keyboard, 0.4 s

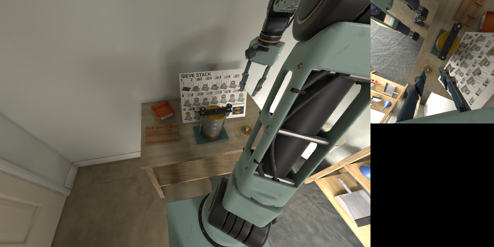R 271 358 495, 1 100 -1, -77 1 63, 43. Base. Head -10 50. Camera 692, 0 77 64, 100 0 0

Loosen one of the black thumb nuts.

> a46 f44 w16 e21
